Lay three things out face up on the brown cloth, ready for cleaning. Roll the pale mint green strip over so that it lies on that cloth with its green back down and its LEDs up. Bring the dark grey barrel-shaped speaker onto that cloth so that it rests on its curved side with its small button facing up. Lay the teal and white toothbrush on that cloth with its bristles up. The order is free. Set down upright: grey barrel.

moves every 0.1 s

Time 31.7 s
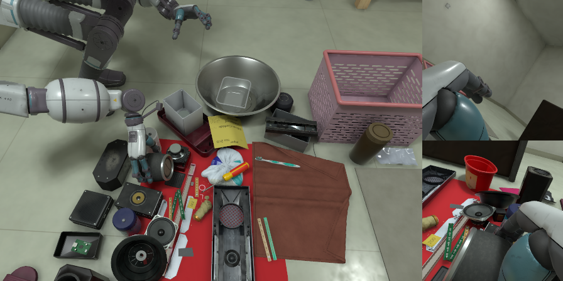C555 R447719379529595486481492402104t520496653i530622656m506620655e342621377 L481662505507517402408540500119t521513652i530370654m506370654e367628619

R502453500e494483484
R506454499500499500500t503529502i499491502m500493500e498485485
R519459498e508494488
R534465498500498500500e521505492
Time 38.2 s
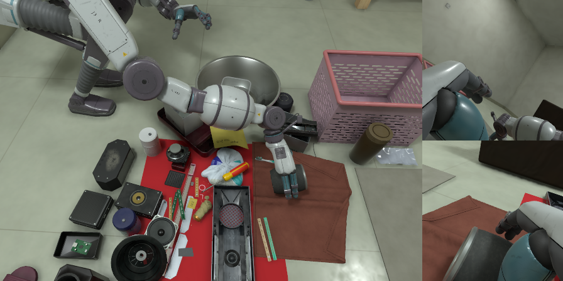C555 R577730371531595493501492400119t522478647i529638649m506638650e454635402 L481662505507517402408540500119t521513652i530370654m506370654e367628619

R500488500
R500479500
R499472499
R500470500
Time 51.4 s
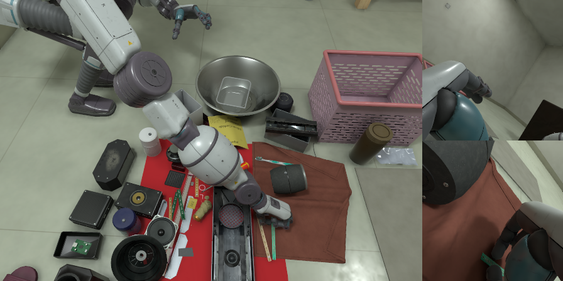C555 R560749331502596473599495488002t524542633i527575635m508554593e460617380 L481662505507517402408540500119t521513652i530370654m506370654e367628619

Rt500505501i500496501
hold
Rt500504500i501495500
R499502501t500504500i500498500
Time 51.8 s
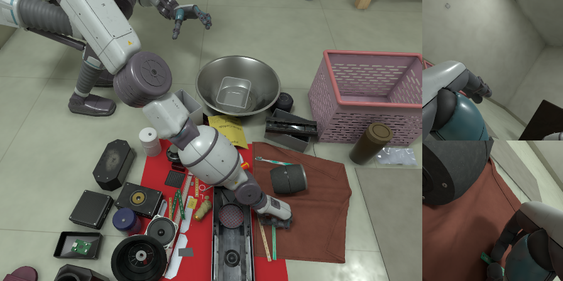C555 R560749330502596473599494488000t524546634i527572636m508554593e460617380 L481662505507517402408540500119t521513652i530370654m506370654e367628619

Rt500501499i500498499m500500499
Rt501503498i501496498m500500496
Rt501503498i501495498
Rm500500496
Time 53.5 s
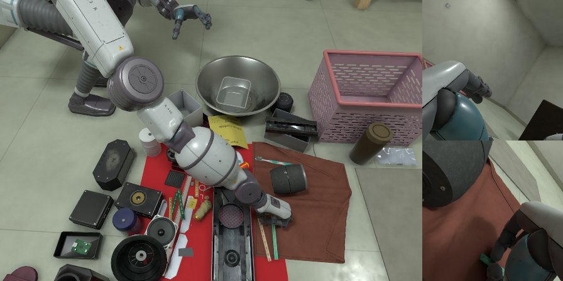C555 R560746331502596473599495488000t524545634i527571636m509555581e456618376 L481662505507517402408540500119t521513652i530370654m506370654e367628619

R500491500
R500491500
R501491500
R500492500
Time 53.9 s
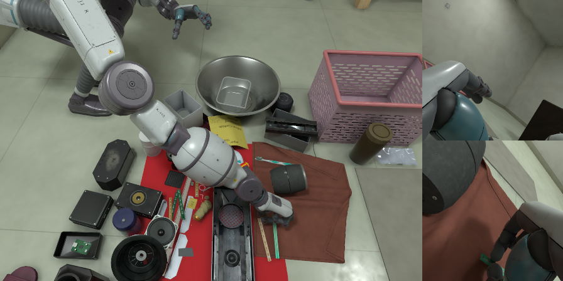C555 R560743331502596473599495488000t524545634i527571636m509555581e451617371 L481662505507517402408540500119t521513652i530370654m506370654e368628619

R500495500
hold
hold
R500500500
R500498500
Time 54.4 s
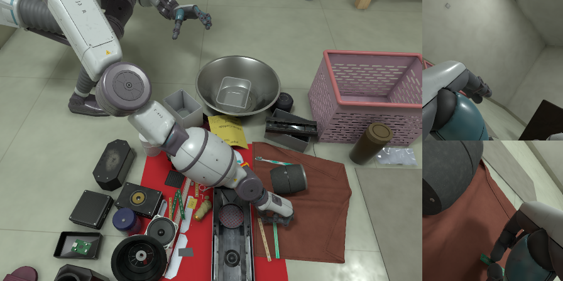C555 R560742331502596473599495488000t524545634i527571636m509555581e449616370 L481662505507517402408540500119t521513652i530370654m506370654e368628619

R498490501
R496480501
R494470500
R493465502
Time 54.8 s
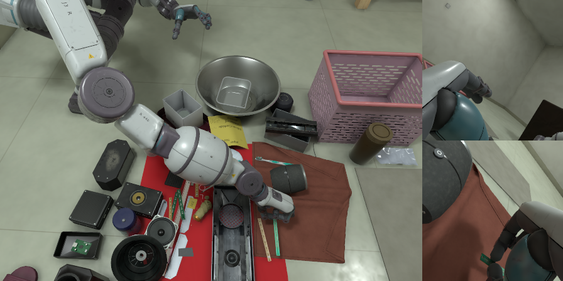C555 R558732331502596473599495488000t524545634i527571636m509555581e442614362 L481662505507517402408540500119t521513652i530370654m506370654e367628619

R487463504
R481465506
R472471508501501501500
R463479511502502501500
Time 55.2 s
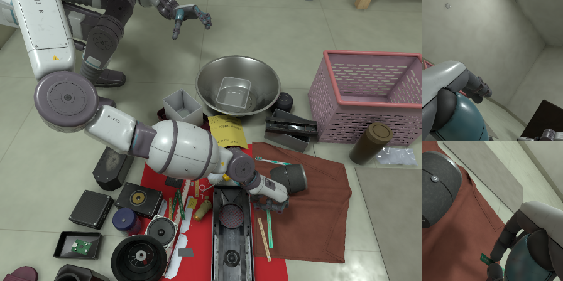C555 R548718334501596473599495487000t524545634i527571636m509555581e427606350 L481662505507517402408540500119t521513652i530370654m506370654e368628619

R455489514502503501500
R451497516501503501500e461487483
R449501516501503501500e464486485
R449501516502503501500
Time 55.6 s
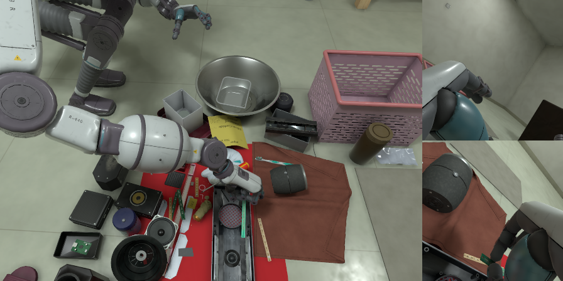C555 R527715341500597475598496483000t524545634i527571636m509555581e409600342 L481662505507517402408540500119t521513652i530370654m506370654e368628619

R448502517502503501500
R448503516501503502500
R448503516501503502500e472484490
R449502516501503501500e475483491
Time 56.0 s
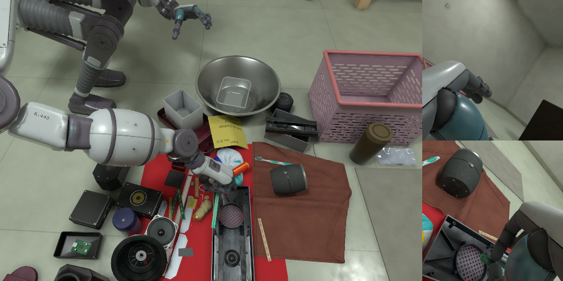C555 R505715349498597477598497478000t524545634i527571636m509555581e395594338 L481662505507517402408540500119t521513652i530370654m506370654e368628619

R448502516501503501500e476482492
R449502516501503502500
R449502516501503502500
R449502516501503501500
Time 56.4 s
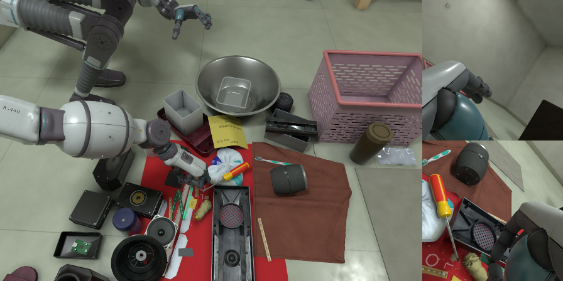C555 R483715356495597478597499474000t524545634i527571636m509555581e385586335 L481662505507517402408540500119t521513652i530370654m506370654e368628619

R449502516502503501500e483483495
R449502516501503501500e486483495
R452504515501503502500
R455509514501503502500
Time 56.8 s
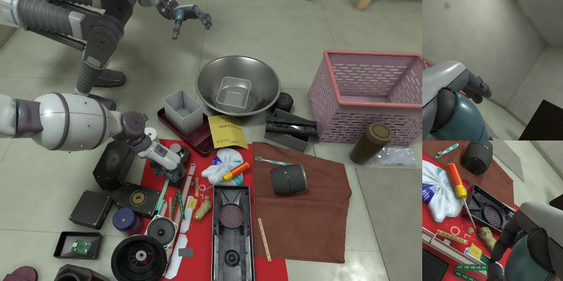C555 R462716363493598480595500470000t524545634i527571636m509555581e377580333 L481662505507517402408540500119t521513652i530370654m506370654e368628619

R463516511
R471522508500502501500
R482527505
R491529502
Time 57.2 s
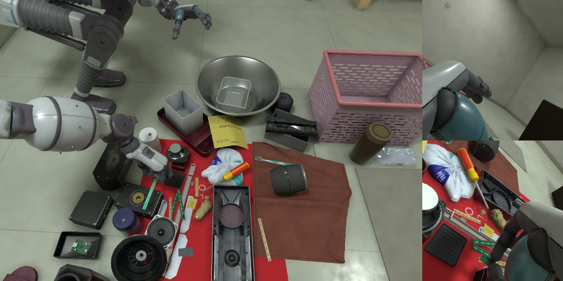C555 R451726366492598481595501467000t524545634i527571636m509555581e370585336 L481662505507517402408540500119t521513652i530370654m506370654e368628619

R496526500e495520510
R497520500
R499511500
hold
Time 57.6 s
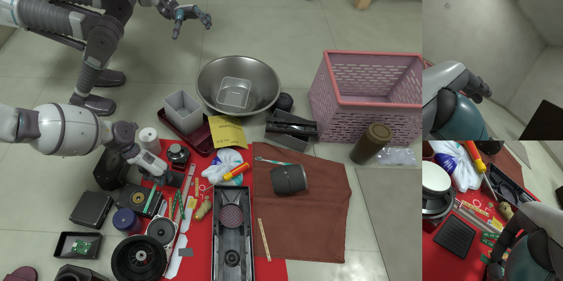C555 R450733366492598481595501467000t524545634i527571636m509555581e369592340 L481662505507517402408540500119t521513652i530370654m506370654e368629619

R500500500
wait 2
R500502500
R500504500
R500505500
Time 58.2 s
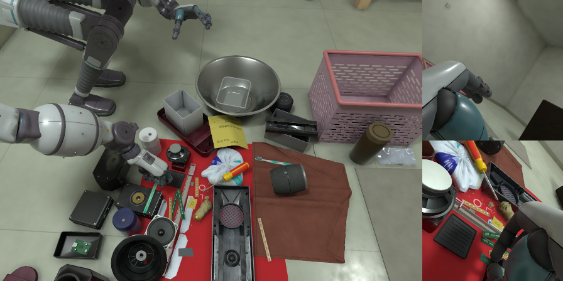C555 R450734366492598481595502467000t524545634i527571636m509555581e368593341 L481662505507517402408540500119t521513652i530370654m506370654e368629619

R500505500
R500504500
R500504500
hold
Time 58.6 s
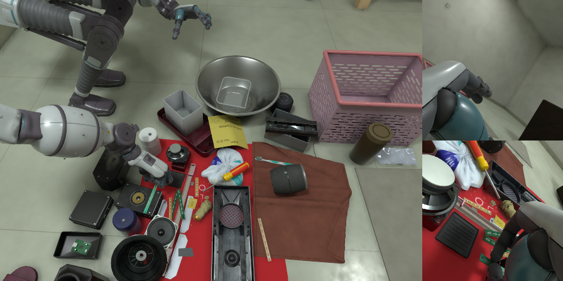C555 R450736366492598481595502467000t524545634i527571636m509555581e368595342 L481662505507517402408540500119t521513652i530370654m506370654e368629619

hold
hold
Rt500502499i500498499
R500499500t499500500i500499500
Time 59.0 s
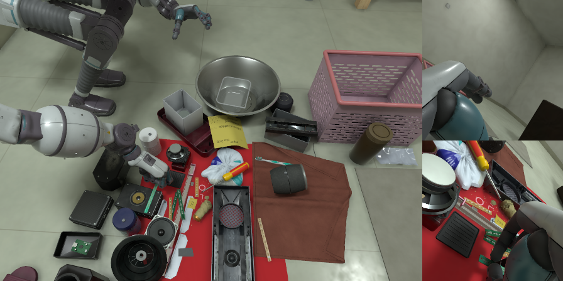C555 R450736366492598481595501467000t524545634i527571636m509555581e368595342 L481662505507517402408540500119t521513652i530370654m506370654e368629619

Rt500499500i500501500
hold
Rt501498500i500502500
Rt500496500i499505500m500500505
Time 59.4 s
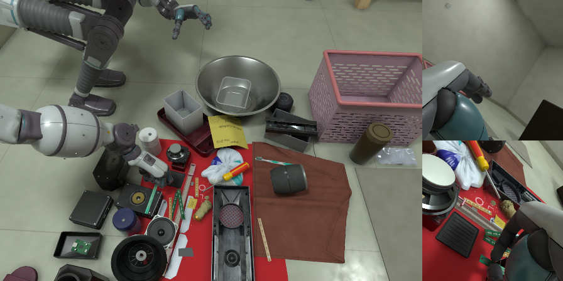C555 R450736366492598481595501467000t524544634i527572636m509555581e368595342 L481662505507517402408540500119t521513652i530370654m506370654e368629619

Rt500493500i499508500m500500507
R500499500m500500508
R500495500m500500506
R500490500m500500504
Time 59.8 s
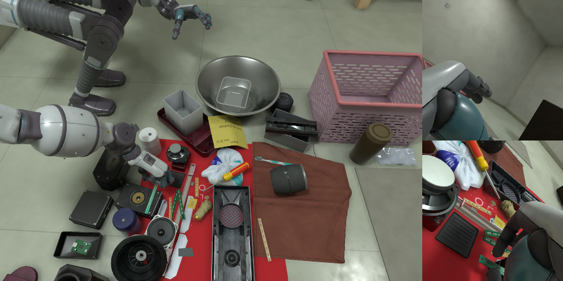C555 R450735366492598481595501467009t524538634i526579636m509554590e368594341 L481662505507517402408540500119t521513652i530370654m506370654e368629619

R503484500m500500503
R505480499
R506480500t501500499
R505484500e508485491
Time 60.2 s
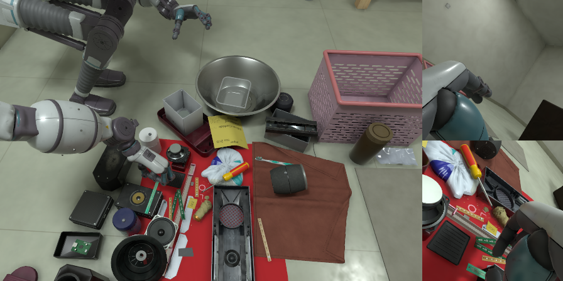C555 R452727366492598481595501467010t524537634i526580636m509554593e370588338 L481662505507517402408540500119t521513652i530370654m506370654e368629619

R503491500
hold
hold
hold
R500500500t500499502i500502502
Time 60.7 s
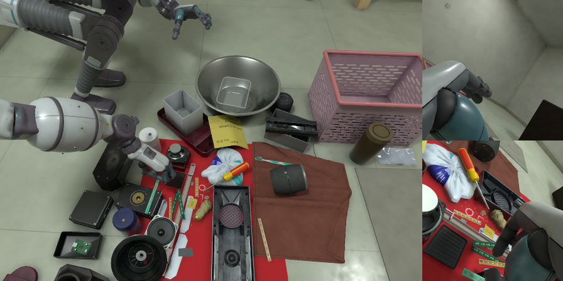C555 R452725366492598481595502467010t524537633i526580636m509554593e371586336 L481662505507517402408540500119t521513652i530370654m506370654e368628619

Rt500491511i497512512
Rt500474519i495530518
Rt499463518i496541514
Rt500463509i499534505
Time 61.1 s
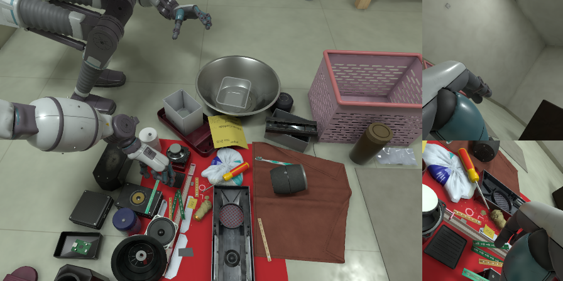C555 R452725366492598481595502467059t524506654i521617655m509554593e371586336 L481662505507517402408540500119t521513652i530370654m506370654e368628619

Rt499475501i501517500
Rt498488498i501507498
Rt498494498i500502499
Rt498497499
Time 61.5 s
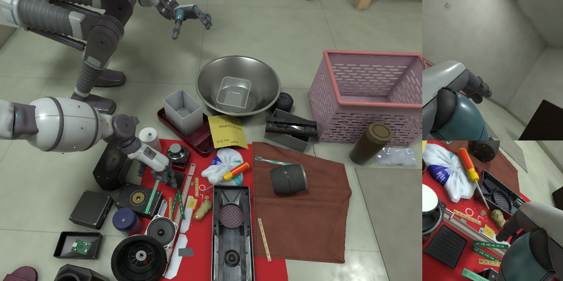C555 R452725366492598481595502467081t522488652i522625654m509554593e371586336 L481662505507517402408540500119t521513652i530370654m506370654e368628619

hold
hold
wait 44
R502499500501500505500t500501500i499498500
R504499500502501509500t500505501i499495500
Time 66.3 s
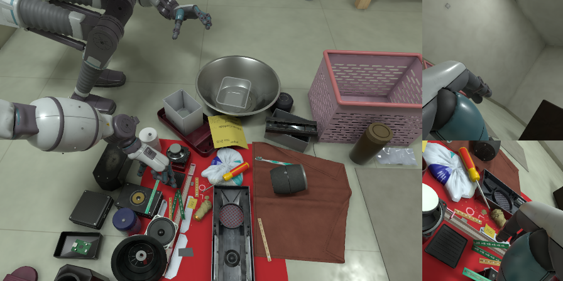C555 R452725366489598481594504467082t521487652i522623655m509554593e373585336 L481662505507517402408540500119t521513652i530370654m506370654e367628619

R505499499503501511500t500508501i500493500
R504499499503501512500t500510501i500494499
R505499499502501512500t500510500
R505499500502501512500t500511500i500495499
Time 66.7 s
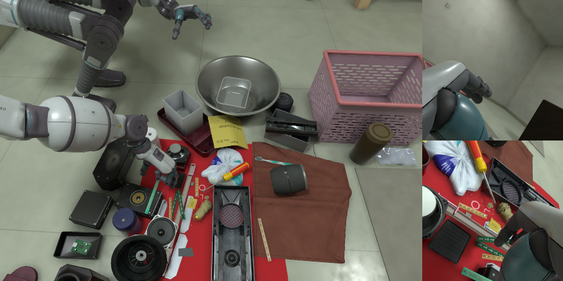C555 R453725366473595485592521466065t522498653i522612655m509554593e379584334 L481662505507517402408540500119t521513652i530370654m506370654e368628619

R505499500503501512500t500511500i500493499
R505499500503501512500t500511500i500490500
R505499500502501512500t500511500i500490500
R505499500502501512500t500511500i500489500
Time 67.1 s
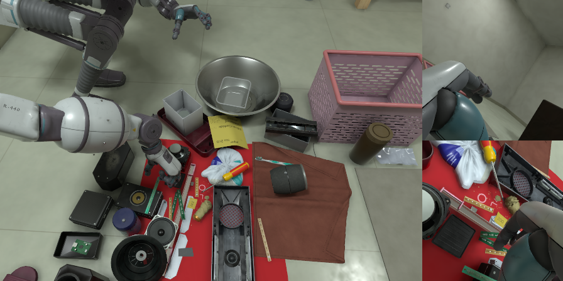C555 R455724366456589489586538466047t522511653i522602655m509554593e385586334 L481662505507517402408540500119t521513652i530370654m506370654e368628619

R504499500503501512500t500511500i500489500
R504499500503501511500t500510500i501489500
R505500500502501511500t500509500i501489500
R505500500502501512500t500509500i501489500
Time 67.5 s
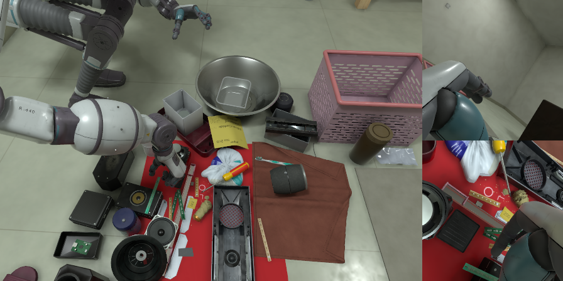C555 R456724366442581493578553467028t522523653i522589655m509554593e390590336 L481662505507517402408540500119t521513652i530370654m506370654e367628619

R504500500502501512500t500509500i501495500
R504500500502501512500t500510500i501495500
R504500500502501511500t500501499i500496499m500500499
R505500500502501511500t500499500i500499500m500500501e516512507
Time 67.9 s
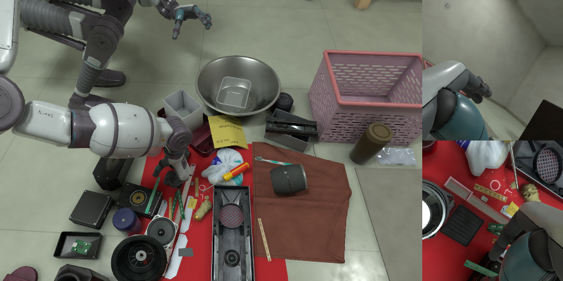C555 R457723367428570496567567468014t522533653i523581655m509554593e396596339 L481662505507517402408540500119t521513652i530370654m506370654e368628619

R504500500502501512500t500501500i500499500m500500501
R504501500502501512500m500500501
R504503500503501513500t500501500i499500500
R504505500503501513500t500503499i500496499m500500498
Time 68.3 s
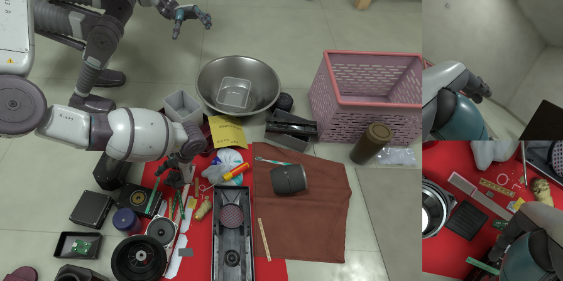C555 R458723367417555500553580470013t522534653i523581655m509554593e403603343 L481662505507517402408540500119t521513652i530370654m506370654e368628619

R502509500502501510500t500501500i499500500m500500499
R500512500501500506500i500499500
R499512500t500504499i500497499m500500498
R499511500t500505499i501495499m500500496
